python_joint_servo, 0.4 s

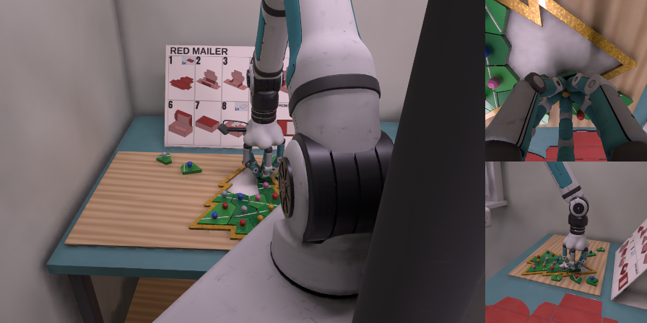R joints 46 40 108 0 33 64, 410 -366 821, 0 0 -100, -34 -94 0, 10, tips 0 -13 146, 12 -4 146, 7 10 146, -8 10 147, -13 -4 147. Torso joints 678. Base. Camera -73 354 1412, 51 -67 -55, -80 -60 0
arm.servo_j([0.808, 0.692, 1.880, 0.000, 0.573, 1.114])
arm.gripper.move(0.010)
arm.move_thumb(0.000, -0.013, 0.146)
arm.move_index(0.012, -0.004, 0.146)
arm.move_middle(0.007, 0.010, 0.146)
arm.move_ring(-0.008, 0.010, 0.147)
arm.move_little(-0.013, -0.004, 0.147)
torso.move(0.678)
base.move(0.000, 0.000, 0.000)

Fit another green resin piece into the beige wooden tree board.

arm.servo_j([0.813, 0.703, 1.885, 0.000, 0.556, 1.109])
arm.gripper.move(0.000)
arm.move_thumb(0.000, -0.010, 0.144)
arm.move_index(0.005, -0.002, 0.143)
arm.move_middle(0.004, 0.006, 0.144)
arm.move_ring(-0.004, 0.005, 0.144)
arm.move_little(-0.007, -0.001, 0.143)
